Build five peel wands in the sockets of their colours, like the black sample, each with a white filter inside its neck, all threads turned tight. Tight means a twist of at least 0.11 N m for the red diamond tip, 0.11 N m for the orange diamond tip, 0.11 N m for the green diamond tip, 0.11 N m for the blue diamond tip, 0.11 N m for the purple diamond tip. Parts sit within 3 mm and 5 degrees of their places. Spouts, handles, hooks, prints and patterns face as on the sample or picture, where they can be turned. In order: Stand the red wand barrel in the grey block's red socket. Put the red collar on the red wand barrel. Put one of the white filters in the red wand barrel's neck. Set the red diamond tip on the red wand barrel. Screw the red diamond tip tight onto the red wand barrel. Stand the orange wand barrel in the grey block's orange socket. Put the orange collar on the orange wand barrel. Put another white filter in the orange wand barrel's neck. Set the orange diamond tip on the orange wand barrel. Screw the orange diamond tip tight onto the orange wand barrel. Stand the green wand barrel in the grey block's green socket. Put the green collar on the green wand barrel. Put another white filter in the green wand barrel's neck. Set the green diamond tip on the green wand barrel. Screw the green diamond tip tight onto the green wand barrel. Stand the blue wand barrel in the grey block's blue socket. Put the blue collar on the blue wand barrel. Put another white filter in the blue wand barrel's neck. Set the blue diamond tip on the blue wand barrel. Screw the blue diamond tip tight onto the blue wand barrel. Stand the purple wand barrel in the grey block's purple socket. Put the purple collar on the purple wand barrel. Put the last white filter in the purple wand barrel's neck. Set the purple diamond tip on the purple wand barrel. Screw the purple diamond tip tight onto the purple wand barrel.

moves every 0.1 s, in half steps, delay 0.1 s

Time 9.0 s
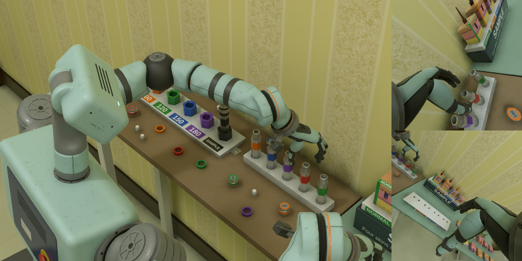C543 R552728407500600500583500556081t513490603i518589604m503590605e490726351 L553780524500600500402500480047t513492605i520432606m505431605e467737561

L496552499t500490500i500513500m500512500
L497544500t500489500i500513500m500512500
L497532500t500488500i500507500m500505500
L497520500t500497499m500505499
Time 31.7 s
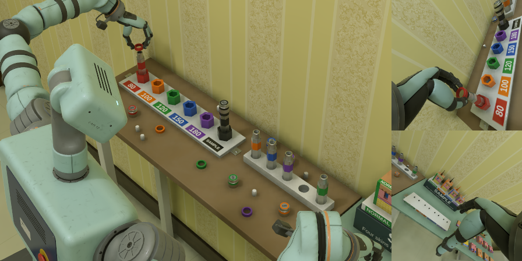C543 R552728408500600500583500556081t513490603i518589604m503590605e490726352 L447776646500600499402500481021t513479604i520444605m505444605e375726590

Lm500502499
hold
L500498497
L500504497
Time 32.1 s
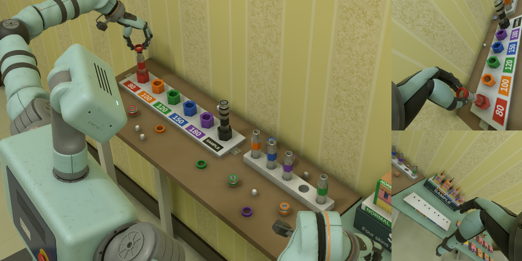C543 R552728408500600500583500556081t513490603i518589604m503590605e490726352 L447776646500600499402500481022t513479605i520444605m505444605e375726590

L499512494
L500514497e503496500
L498516499e504496501
L498516499e502506501
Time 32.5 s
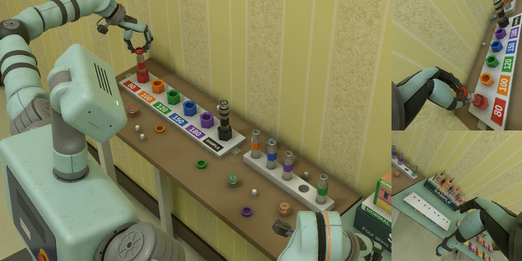C543 R552728408500600500583500556081t513490603i518589604m503590605e490726352 L447779645500600499402500481022t513479605i520444605m505444605e376726590

L500518497
L498514499
L498506499
hold
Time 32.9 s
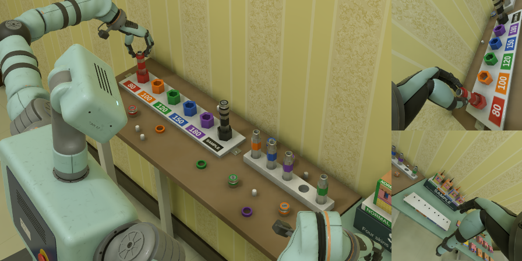C543 R552728408500600500583500556081t513490603i518589604m503590605e491726352 L447783645500600499402500481022t513479605i520444605m505444605e376728590

hold
hold
L498498499500496500500t500496499i500502499
Lt500499500i500501500m500501500
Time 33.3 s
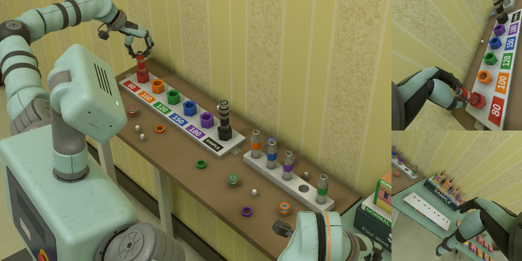C543 R552728408500600500583500556081t513490603i518589604m503590605e491726352 L447783645500600499402500481022t513479605i520444605m505444605e376728590

Lt500501500i500499500m500499500
Lt500501500i500498500m500498500
Lt500502500i500498500m500498500
Lt500503500i500497500m500497500
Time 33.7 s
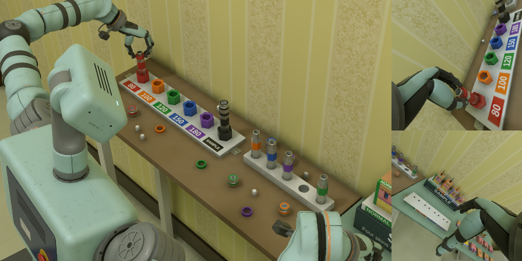C543 R552728408500600500583500556081t513490603i518589604m503590605e491726352 L447783645500600499402500479024t513480605i520443605m505443605e376727590

L498490499t500506500i500494500m500494500
L498482499500502500500i500493500m500494500
L499470494500500500500i500495500
L498464486502496501500
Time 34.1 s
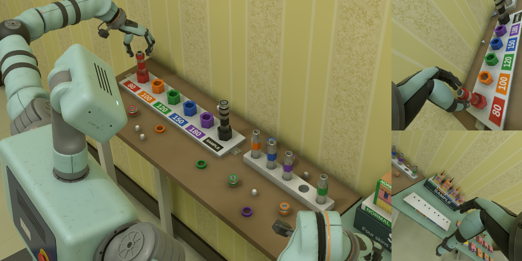C543 R552728408500600500583500556081t513490603i518589604m503590605e491726352 L447782645500600499402500480034t512485605i520438605m506438605e376727590

L498470466502492501500
L498486443500490500500
L496506419500490500500
L497520402500490500500
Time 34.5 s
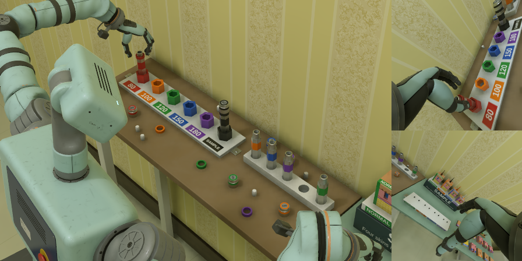C543 R552728408500600500583500556081t513490603i518589604m503590605e490726352 L447777638500600500403500474038t512486605i520436605m506436605e371721586

L497530395498488499500
L497538395498488499500
L496542396500490500500
L496542399500490500500
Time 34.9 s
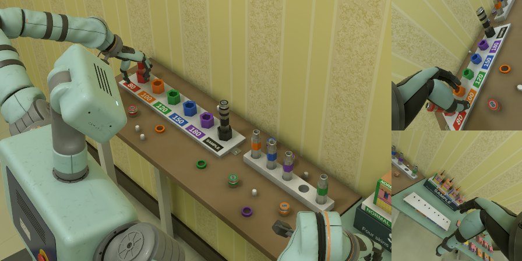C543 R552728407500600500583500556081t513490603i518589604m503590605e491726352 L446785614500600501406500465038t512486605i520436605m506436605e364711579

L497542405497490500500
L497542415497490500500
L497536438500490500500
L499528462501492498500
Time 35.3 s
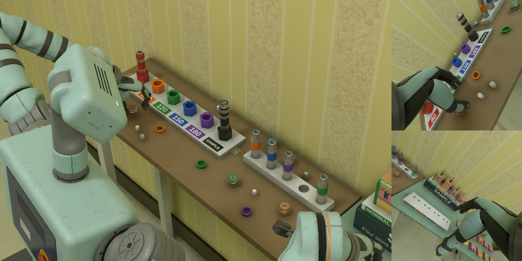C543 R552728407500600500583500556081t513490603i518589604m503590605e491726352 L446794594499600500409499458038t512486605i520436605m506436605e364708577

L499520482
L498512493498496499500
L498506496
L498500499500500500500
